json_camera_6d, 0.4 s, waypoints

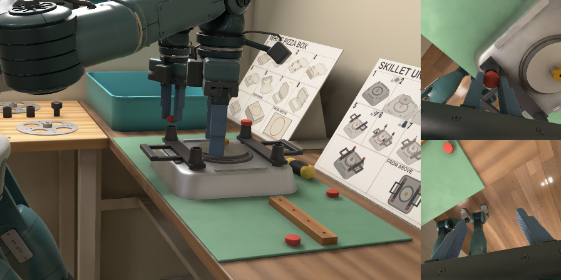R 6 -2 938, -6 97 25, 6 26 -96, 80. L -86 -57 1438, -6 97 26, 79 20 -57, 24. Base. Camera 1241, 6 -97 -25
{"right": {"position": [0.006, -0.002, 0.938], "rotation": [0.996, 0.045, 0.073, 0.059, 0.256, -0.965], "gripper": 0.080}, "left": {"position": [-0.086, -0.057, 1.438], "rotation": [0.605, -0.169, 0.778, 0.794, 0.200, -0.574], "gripper": 0.024}, "base": [0.000, 0.000, 0.000]}

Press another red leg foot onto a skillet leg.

{"right": {"position": [0.006, -0.002, 0.938], "rotation": [0.996, 0.045, 0.073, 0.059, 0.256, -0.965], "gripper": 0.080}, "left": {"position": [-0.087, -0.036, 1.443], "rotation": [0.605, -0.170, 0.778, 0.794, 0.198, -0.574], "gripper": 0.000}, "base": [0.000, 0.000, 0.000]}
